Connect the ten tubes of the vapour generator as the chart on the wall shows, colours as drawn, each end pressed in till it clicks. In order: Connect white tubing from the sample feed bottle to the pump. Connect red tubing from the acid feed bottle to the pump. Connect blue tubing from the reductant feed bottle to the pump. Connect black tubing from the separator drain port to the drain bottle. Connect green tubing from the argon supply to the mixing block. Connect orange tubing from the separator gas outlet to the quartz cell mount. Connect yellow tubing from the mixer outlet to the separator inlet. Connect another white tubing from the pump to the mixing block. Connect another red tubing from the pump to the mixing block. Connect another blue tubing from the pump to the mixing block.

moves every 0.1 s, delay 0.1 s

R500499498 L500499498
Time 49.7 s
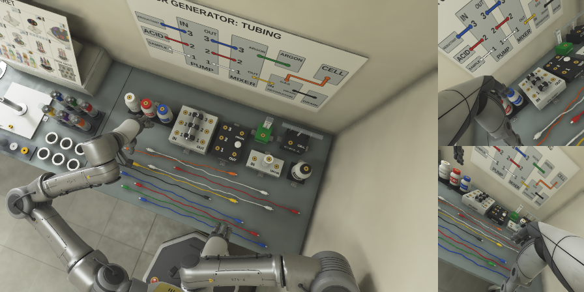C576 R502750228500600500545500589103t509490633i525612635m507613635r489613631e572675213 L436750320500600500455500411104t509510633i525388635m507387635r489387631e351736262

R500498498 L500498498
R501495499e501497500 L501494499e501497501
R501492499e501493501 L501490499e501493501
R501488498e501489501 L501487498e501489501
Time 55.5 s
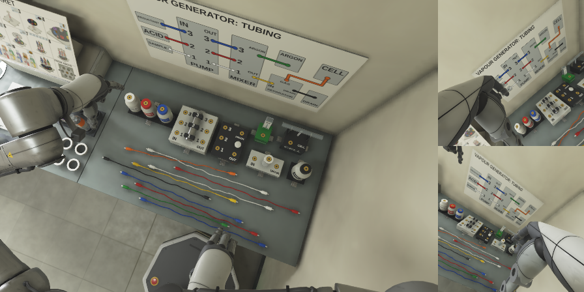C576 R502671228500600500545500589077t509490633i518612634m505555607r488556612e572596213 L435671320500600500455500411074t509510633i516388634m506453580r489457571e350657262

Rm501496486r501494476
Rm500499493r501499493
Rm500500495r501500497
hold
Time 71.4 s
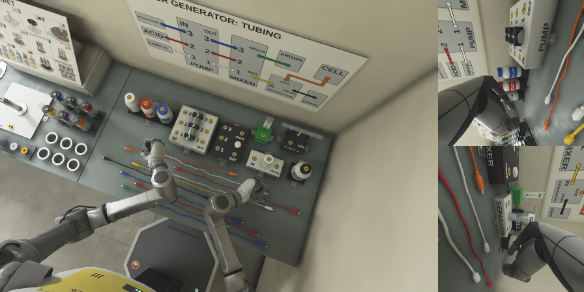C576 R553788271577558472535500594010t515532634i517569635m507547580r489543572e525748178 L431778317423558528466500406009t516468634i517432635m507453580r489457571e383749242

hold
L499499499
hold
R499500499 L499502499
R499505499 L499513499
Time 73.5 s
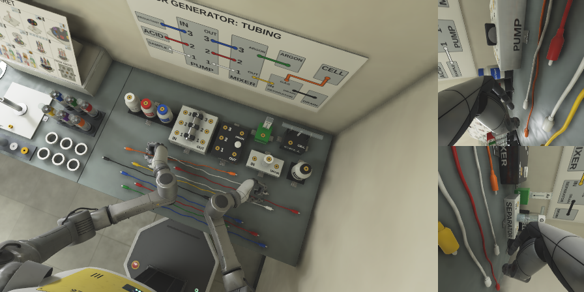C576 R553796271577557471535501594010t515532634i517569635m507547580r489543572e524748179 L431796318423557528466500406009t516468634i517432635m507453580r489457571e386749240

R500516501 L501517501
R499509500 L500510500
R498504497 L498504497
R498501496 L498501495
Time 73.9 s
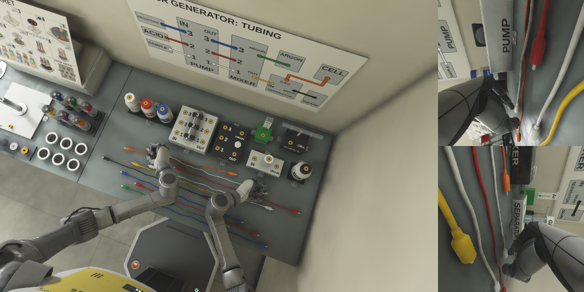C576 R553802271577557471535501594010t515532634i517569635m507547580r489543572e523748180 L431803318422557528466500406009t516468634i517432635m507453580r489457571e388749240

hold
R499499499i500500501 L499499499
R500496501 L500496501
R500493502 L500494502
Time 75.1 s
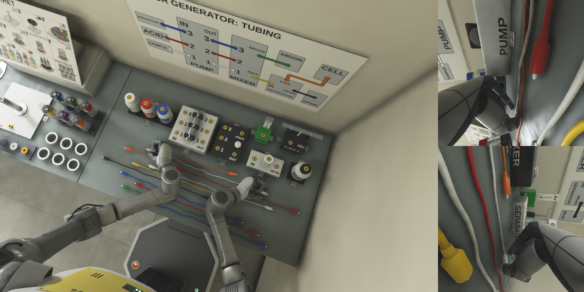C576 R553804275577557471535501594010t515532634i517570636m507547580r489543572e522748184 L433805322423557528466500406009t516468634i517432635m507453580r489457571e392748244

R499503500
hold
Ri500500499
Rt500501500i500496499 Lt500499500i500501500
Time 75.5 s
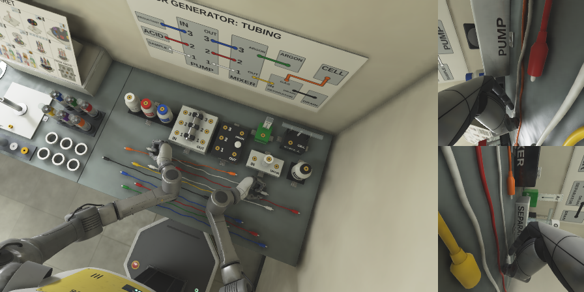C576 R553805275577557471535500594010t515532634i516570636m507547580r489543572e522748185 L433805322423557528466500406009t516468634i516432635m507453580r489457571e392748244

Rt501504500i501494500 Lt501496500i501504500
Ri501495500
Rt501504500i501493500 Lt501496500i501505500
Rt500504500i501492499 Lt501497501i501506500
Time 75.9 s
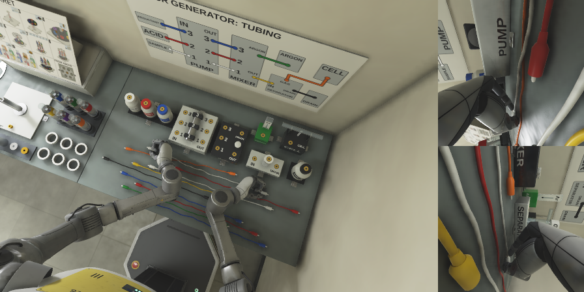C576 R553805275577557471535500594006t516535634i516568636m507547580r489543572e522748185 L433805323423557528466500406005t516464634i517434636m507453580r489457571e392748244

Ri501491499 Lt501497501i501506500
Rt500504500i501490499 Lt501496500i501508499
Rt500504500i501491499 Lt501494500i501509499
Rt500503499i501492498r500500499 Lt500494498i501508498
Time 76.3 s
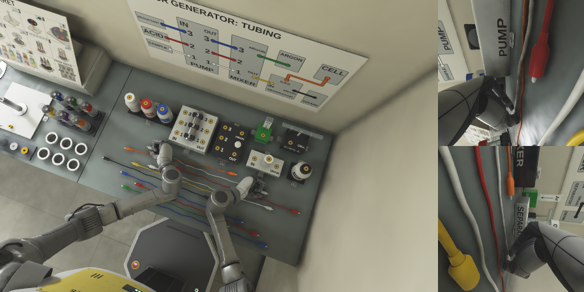C576 R553805275577557471535500594001t516538635i517563637m507547580r489543572e522748185 L433805323423557528466500406001t516463635i517437637m506453580r489457571e392748244

Rt501512496i503484494m500500497r500500497 Lt502485495i503516494m500500498r500499498
Rt502521491i505476489 Lt503477490i505524489m500500496r500500497
Rt502524490i505473487m500500496r500500497 Lt503474490i505527488r500500497
R500500498t502524491i505473488m500500497r500500497 Lt502475490m500500497r500500497
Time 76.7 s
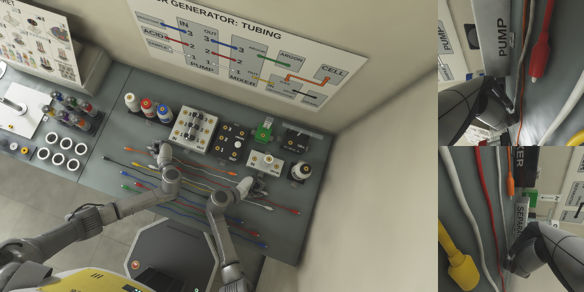C576 R553805275577557471535500594000t517540634i517562636m507547577r489543569e522748185 L433805323423557528466500406000t517461634i517438636m507453577r489457568e392748244

R499497498t502523491m500500497r500500497 L499497498t502475490m500500497r500500497
R499492499t502523491m500500497r500500497 L500492498t502475490m500500497r500500497e497499503
R498483500t502520492i504476490m500500497r500501497e505499499 L501484499t502479492i504523490m500500497r500499497
R498478500t501513496i502483494m500500497r500501497 L501479499t501486495i502516494m500500497r500499497
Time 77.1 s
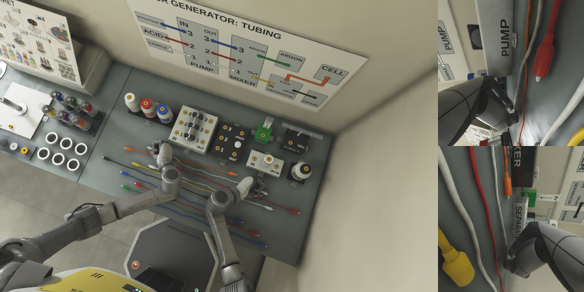C576 R553802275577557471535501594000t517540634i517562636m507547573r489544565e523748184 L434802322423557528466500406000t517460634i517438636m507453573r489456565e390748244

R498485499t501510497i502486495m500500497r500501497 L500485498t501488496i502514495m500500497r500499497
Rt501510497m500500497r500501497 Lt501488496m500500497r500499497
Rt501511496m500500497 Lt501488496m500500497
Rt501512496m500501497r500501498 Lt501487496m500499497r500499499
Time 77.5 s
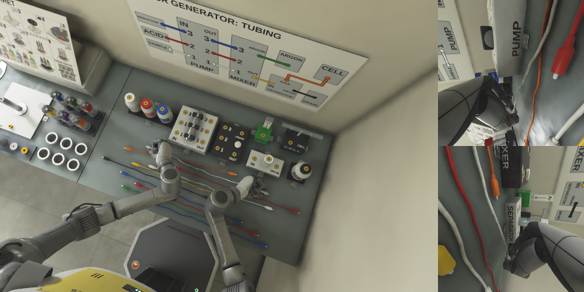C576 R553798275577557471535501594000t517538634i517561636m507548570r489545561e524748183 L434798322423557528466500406000t517461634i517438636m507452570r489455561e390748244

Lt501487496i502513495r500498499
hold
R499495500 L499495499
R498488500501500501500 L499487500500500498500
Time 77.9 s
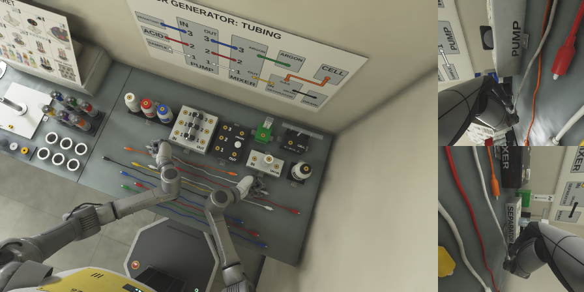C576 R553797275577557471535501594000t517538634i517561636m507549568r489546560e524748183 L434797322423557528466500406000t517461634i517438636m507451568r489453560e390748244

R495481502502499504500 L498479502499501496500
R491475505503498508500 L496472504498502493500
R485474509504497511500t501513496r500501500 L494470507496503489500t501486496i502515495
R479476512505496514500t502516495i503484494 L492471510495504485500t502484495i503517494
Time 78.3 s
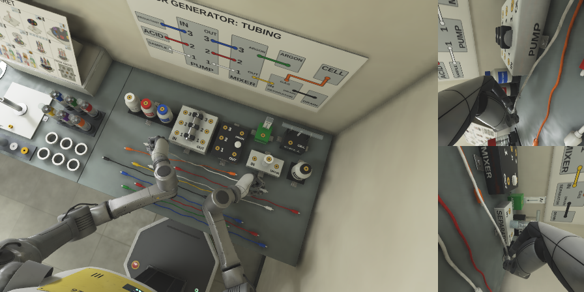C576 R549788278571567476532500595000t517538634i517561636m507549568r489546560e524748181 L433787324430566528463500407000t517461634i517438636m507451568r489453560e384748243

R475480516506496516500t502518494i503481493 L490474513494504483500t502481494i504519493
R474483517507496517500t503521493i504479492e495500507 L490478515494504483500t502479492i504522491e477496506
R473487518507496517500t502513496i503486495e495500508 L490481516494504483500t503477491i504524489
R472490519507496517500t501511497i502487496e492501509 L490484516494504483500t503475490i503527488
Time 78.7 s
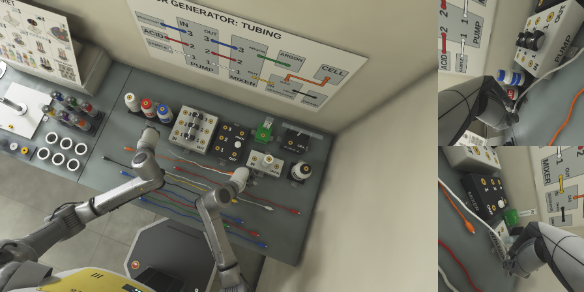C576 R537782286553584487526499597000t517539634i520562637m507548568r489547560e521749183 L430778330452584524458502409000t517460634i517438636m507451568r489453560e374747245

R471492519507497517500e491501509 L490486516495503483500t503475490
R471493519508498517500e501499509 L489487517495502482500t503475490
R470494520509499517500t502512496e504498510 L489489517495502482500t502482494i504520493
R471494521510500517500t502515495i502484494e501499509 L489491517496501482500t501489496i502514495
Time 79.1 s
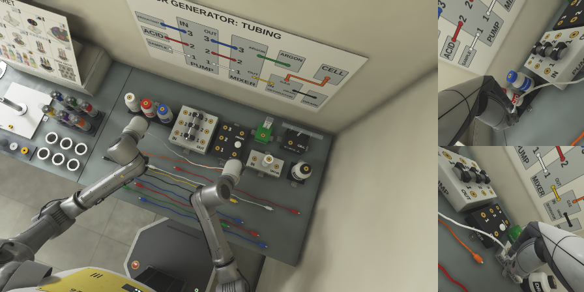C576 R523780295530595499524494597000t517538634i518561637m507548568r489547560e520749187 L426774338476595518455506411000t517460634i518438636m507451568r489453560e365745247

R470495521509500518500t503517494i503482493e503498510 L489492518496500482500t501489496
R469496520508501518500t503519493i503480492e504498511 L489492518495500482500t502487496i501515494
R470495521508501517500t503522492i504478491e505497513 L489492519494499482500t502483495i503516494
R469496521508502517500t503524490i504476489e503497513 L489492519494499482500t502480494i503519493
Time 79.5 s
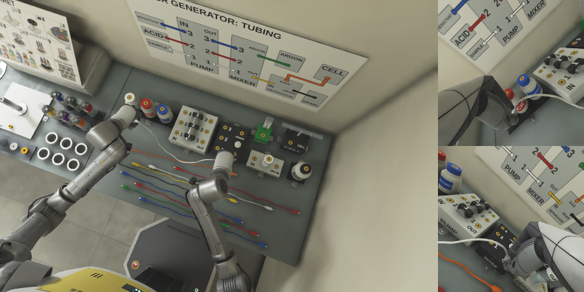C576 R508778305505599511527488596000t517539634i517561636m507548568r489547560e521748192 L423771346503599510458511410000t517462635i518439636m507451568r489453560e359742250

R469496522507502518500t504525490i505475489e504496515 L489492519494499482500t502483494i502516494
R469496522506502518500t504525490e505495517 L489493519493498483500t502486496i502515495
R469496522506503518500t504524490e505495518 L489493519492498483500t502484495i503517494
R468496522506503519500e504494518 L489493520492498483500t502487496i503515495
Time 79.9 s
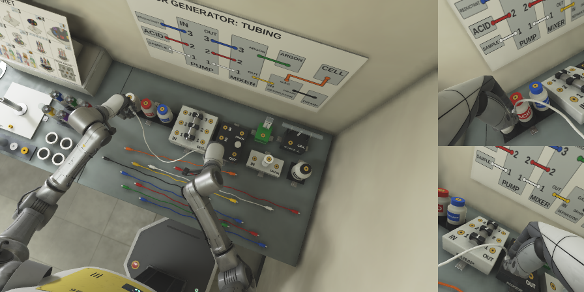C576 R493777316479596520534488593000t517539634i517561636m507548568r489547560e522746199 L419768354529596500463511408000t517461635i517438636m507451568r489453560e354738255

R468497523505503519500e503494520 L489493520492497484500t502484494i503517493
R468497524504503519500e505492523 L490493520491497484500t502482493i503520492
R466498525503504517500e504490528 L490493521491497486500t502488496i502514495
R464500526501505514500e492490531 L490494522492497490500t502485495i503515494
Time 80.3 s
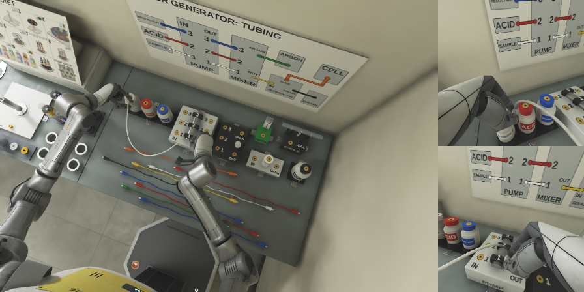C576 R477775327456586527542493591000t517539634i517561636m507548568r489547560e523743209 L415765364550586489469507405000t517461635i517439636m507451568r489453560e351733263

R466505524499504509500e477494528 L491495520494496494500t502482494i503518493
R471511520498503504500e471497523 L493497516496497498500t503480493i503520492
R478515514498503502500e474498517 L495500510497498500500t503482494i503518493
R486516508 L497502506498498501500t502487496i502513496
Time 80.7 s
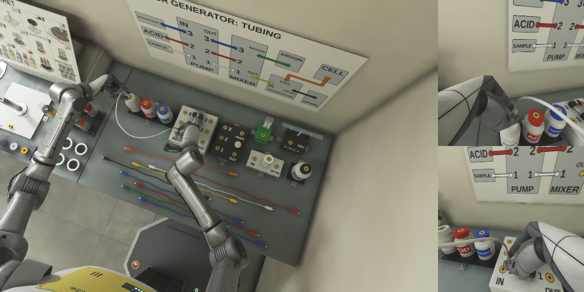C576 R464780337449582527547500588000t517539634i517561636m507548568r489547560e513741218 L412764371556582485473501404000t517461634i517439636m507451568r489453560e353730269

R494512503500501500500 L499504503
R499505500t503521492i504478491
R500501499t503514496i503485495
Rt502511497i502488496
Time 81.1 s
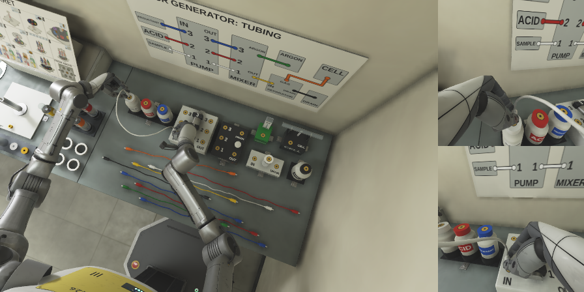C576 R462783338450582527547500588000t517539634i518561637m507548568r489547560e510741220 L412766372555582485474500403000t517461634i517438636m507451568r489453560e353730270

Ri501487495
Rt503512496
Rt503513496
R502499498 L502498498
